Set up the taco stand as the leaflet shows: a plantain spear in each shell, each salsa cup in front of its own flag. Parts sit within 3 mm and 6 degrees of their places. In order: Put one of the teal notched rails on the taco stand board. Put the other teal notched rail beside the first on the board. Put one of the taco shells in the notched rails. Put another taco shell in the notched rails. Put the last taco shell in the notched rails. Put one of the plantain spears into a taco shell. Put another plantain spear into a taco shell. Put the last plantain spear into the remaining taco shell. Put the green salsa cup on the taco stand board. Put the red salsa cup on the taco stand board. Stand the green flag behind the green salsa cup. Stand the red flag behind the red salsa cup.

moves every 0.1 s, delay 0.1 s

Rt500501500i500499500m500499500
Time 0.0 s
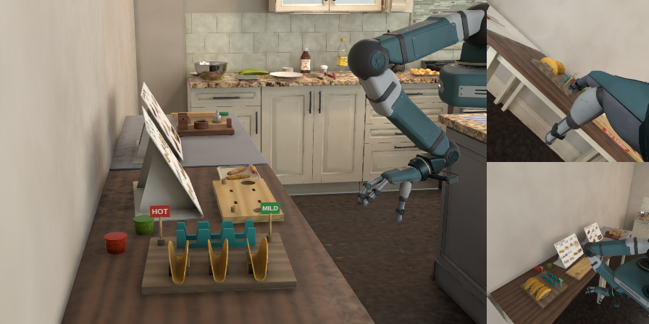C514 R587627633457588480416453474096t515488623i521606624m504606625e574531633

R496498498t500512501i500488501m500488500
R490496495500499500500t500511501i500487501
R480492487502497500500t500514501i500487501m500488500
R471487478503494501500t500513500i500488500m500488500
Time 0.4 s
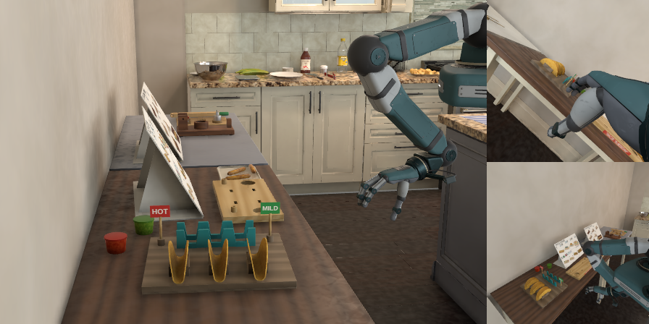C514 R584626632457588480416453472081t515498624i521594625m504596625e574528633

R469483469505491502500t500513500i500489500m500488500
R472482463508488502500t500512500i500490500m500488500
R478482461510486503500t500512500i500489500m500488500
R485483461510486504500t500510500i500488500m500488500
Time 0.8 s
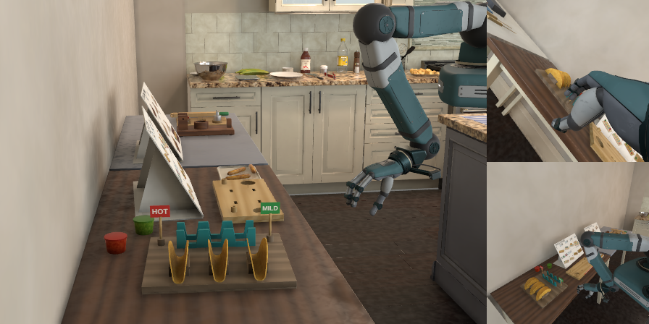C514 R571619618457589482423454456053t515513624i521581626m504582625e575510625

R489484462510486504500t500509500i500488500m500488500
R491485462510486505500t500509500i500494500m500489500
R494485463510486505500t500508500i500494500m500495500
R495486463510486505500t500503500m500496500
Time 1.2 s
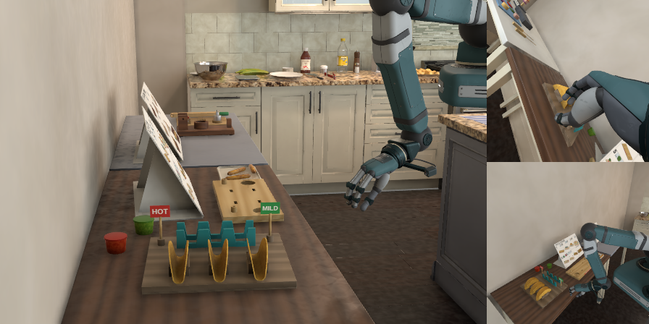C514 R566612602454588487438458434029t515524625i521569626m504568626e582494616

R496486463510486506500m500499500
R497486463510486506500t500505499i500495499m500497499
R498486462509486506500t500502500i500500499m500499500
R499486462509486507500i500501500
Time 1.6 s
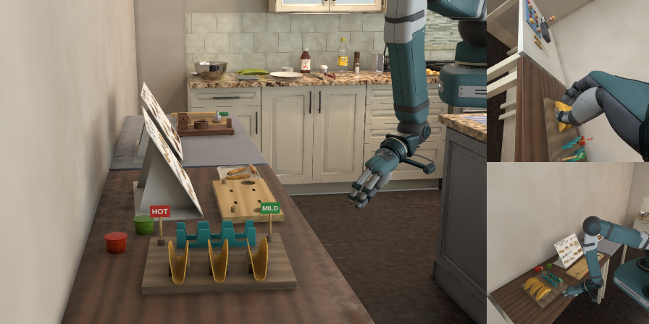C514 R564606586449585490457465417021t515528624i521564625m504565625e591483610

R499487462509486507500m500501500
R500487463509487507500
R500487463509487507500
R500486462509487508500
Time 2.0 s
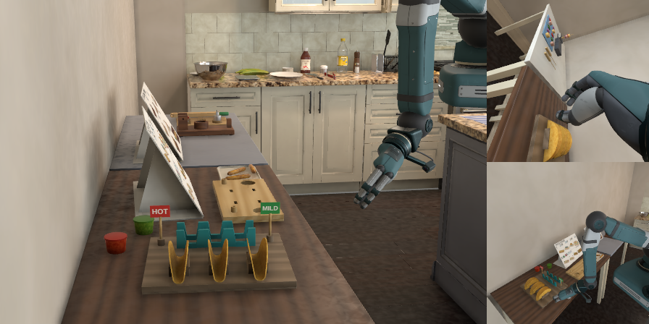C514 R563600570442581491478474406022t515528625i521566626m504565625e599476606

R501486461509487508500
R501487461509487508500
R501487462509487508500
R501487463509487509500
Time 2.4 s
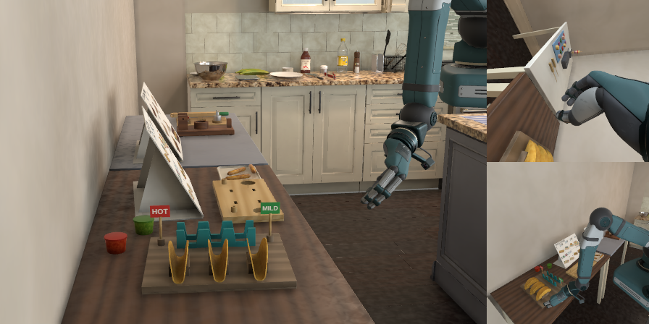C514 R563595554434574490500486401022t515528625i521566626m504566625e605471604

R501488466507489508500
R501489471506491506500
R501492478504493505500
R502495486503495503500
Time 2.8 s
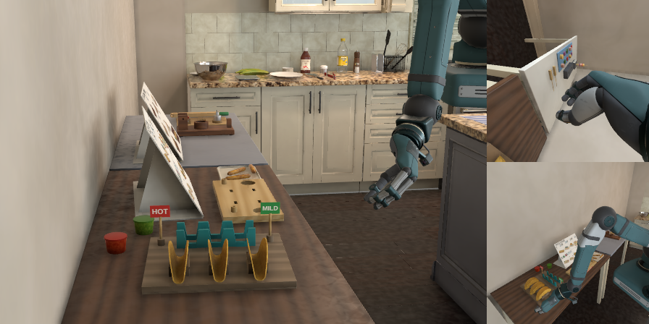C514 R562589540428568486516498401022t515528625i521566626m504566625e610469601

R502497493
R501499497500499501500
hold
hold
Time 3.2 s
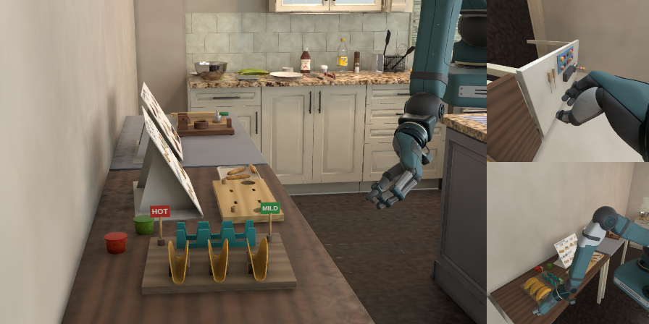C514 R563589537426566485520500402022t515528625i521566626m504566625e611469601

hold
B500500495
B500500482
R499499501 B500500465
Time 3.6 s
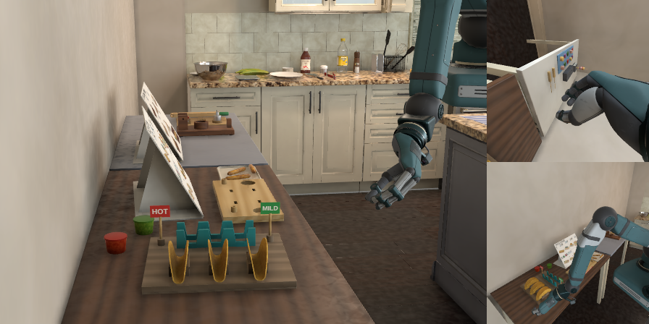C514 R562589538426566486519500402022t515528625i521566626m504566625e611469601

B500500450
R499500502 B500500439
B500500434
R500500501 B500500434
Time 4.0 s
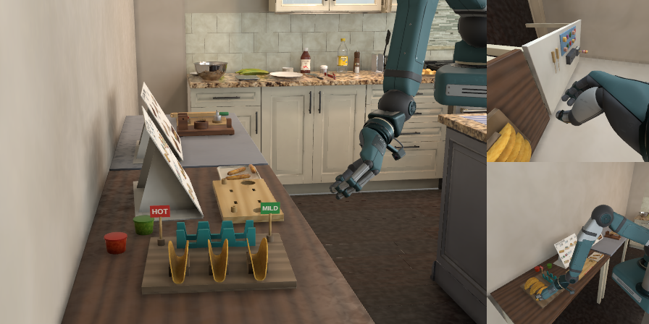C514 R544589556425566498503500400022t515528625i521566626m504566625e604469609

B500500439
B500500448
B500500462
R501500499 B500500479
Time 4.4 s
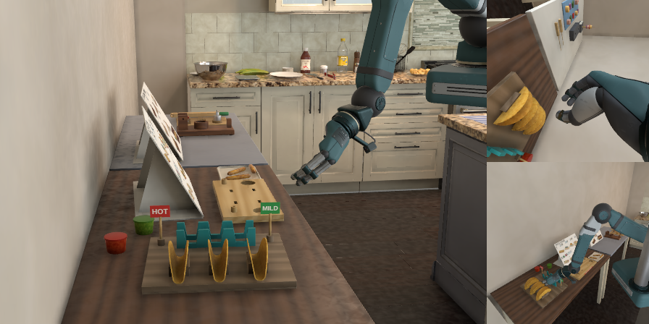C514 R528589579426566511486500401022t515528625i521566626m504566625e596469621

B502500494
R501499499 B509500501
B520500502
B531500501
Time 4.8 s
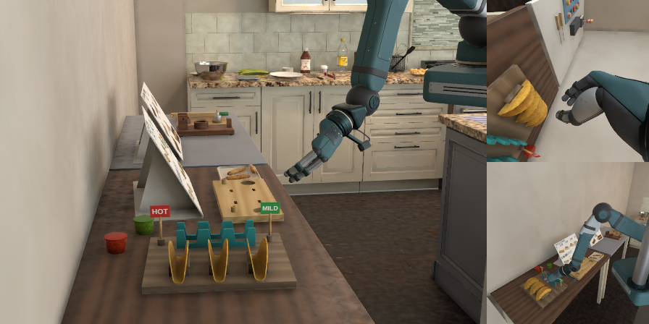C514 R525588583426566512484500401022t515528625i521566626m504566625e594469625

R497501502 B540500501
B548500501
B555500501
B560500501
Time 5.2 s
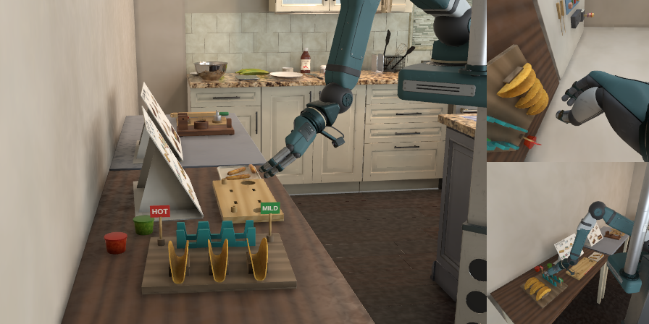C514 R510588594426566512484500401022t515528625i521566626m504566625e580469634

B564500502
B567500502
B569500501
B568500501
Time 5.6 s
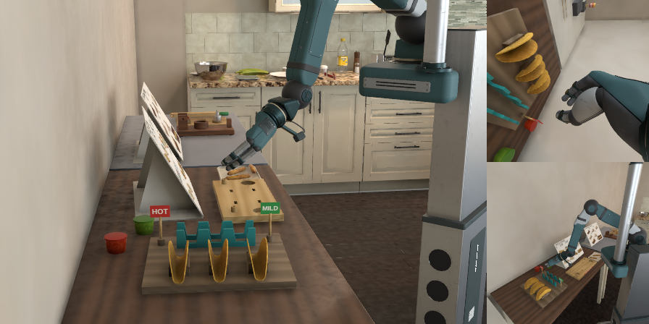C514 R488588610426566512484500401022t515528625i521566626m504566625e559469650

R500500501 B565500501
B561500501
B555500501
B548500501
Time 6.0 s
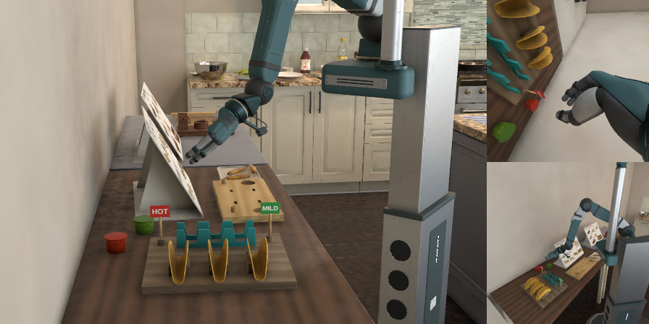C514 R466589626426566511485500401022t515528625i521566626m504566625e536469667

B540500501
B530500501
B520500500
B510500500
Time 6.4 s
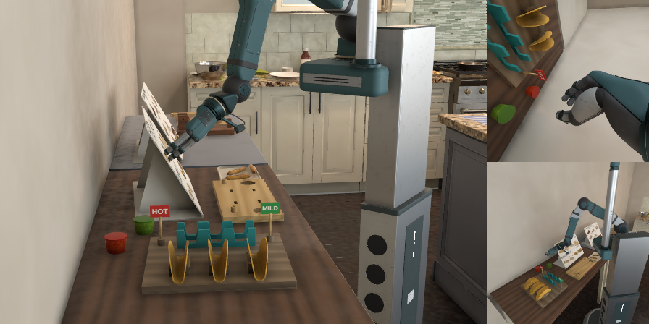C514 R453589635426566511485500401022t515528625i521566626m504566625e522469677

B503500507
B500500522
R501500499 B499500540
R501500499 B499500553
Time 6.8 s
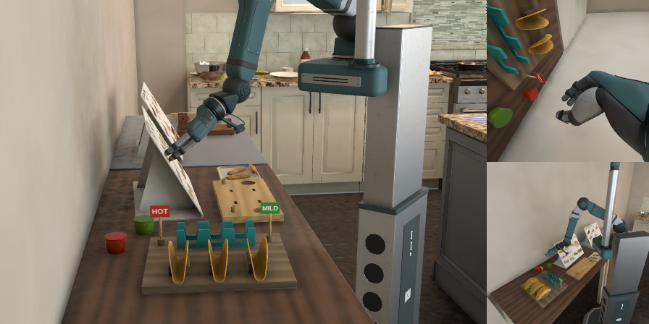C514 R456588630425566508489500401022t515528625i521566626m504566625e521469677

B500500559
B500500557
B500500548
B500500532
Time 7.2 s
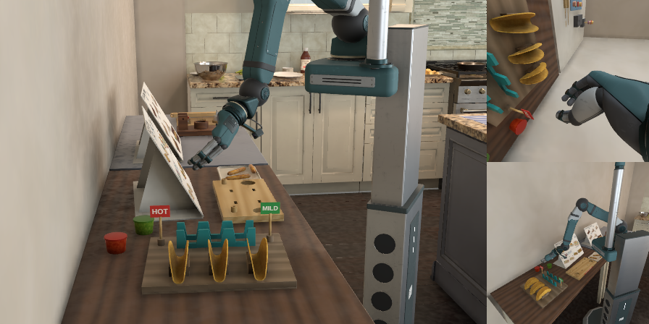C514 R472589608425566495506500400022t515528625i521566626m504566625e528469666

hold
R499500501
hold
hold
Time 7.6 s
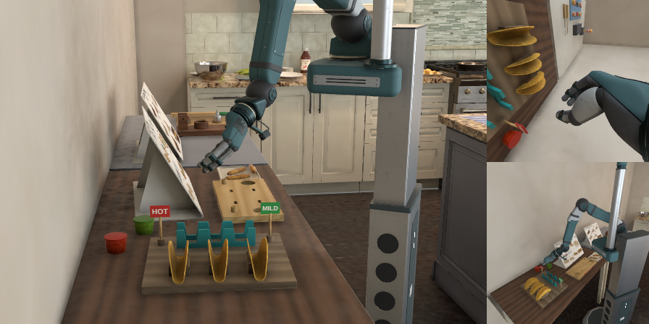C514 R476589604425566492510500400022t515528625i521566626m504566625e531469662

hold
hold
R500502501
R500507501e500507500
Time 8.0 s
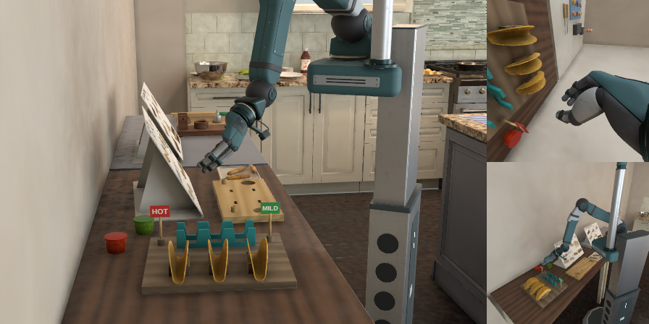C514 R476589604425566493510500400022t515528625i521566626m504566625e531469662

R500514500e500515500
R500520500e500520500
R500525500e499524498
R500524500e499523499
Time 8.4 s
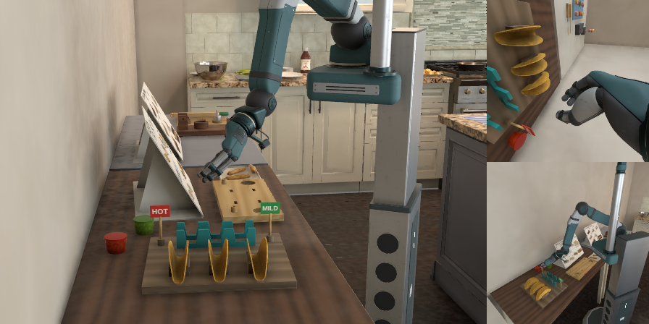C514 R476596604425566493510500400022t515528625i521566626m504566625e530475662

R500521500e500522500
R500522500e500522500
R500521500e500522500
R500521500e500521500
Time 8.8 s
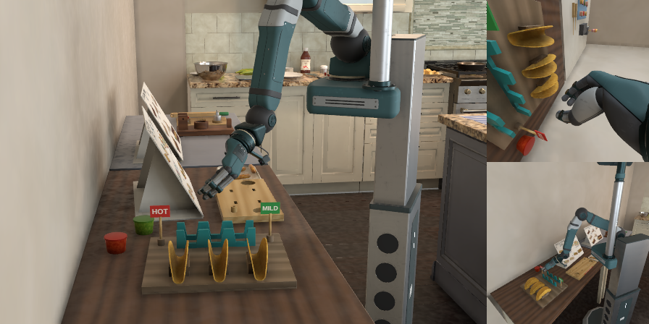C514 R476606604425566493510500400022t515528625i521566626m504566625e530485662

R500520500e500520500
R500519500e500520500
R500519500e500519500
R500519501e500519500
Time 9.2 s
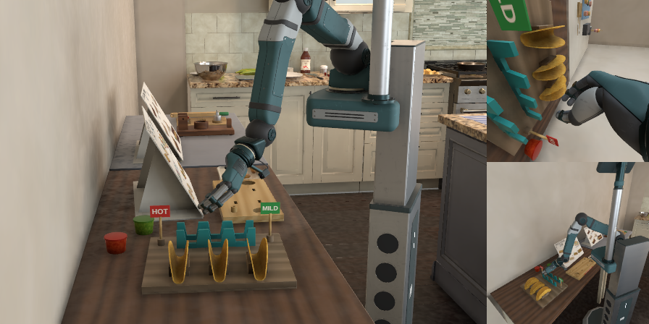C514 R476615604425566493510500400022t515528625i521566626m504566625e530494662

R500516501e501517501
R500510500e502512503
R501504500
hold
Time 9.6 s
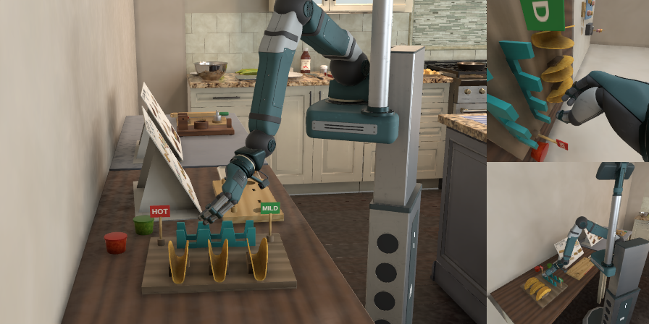C514 R476621604425566493510500400022t515528625i521566626m504566625e531501662

hold
hold
hold
R498499504500501500500
R497498507
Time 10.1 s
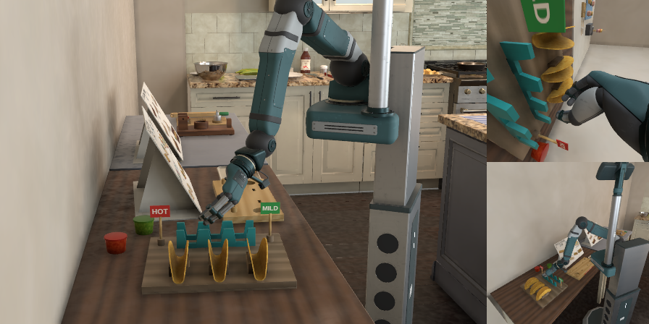C514 R476621604425566493510500400022t515528625i521566626m504566625e531501662

R497499507500501500500
R497501506500501500500
hold
hold
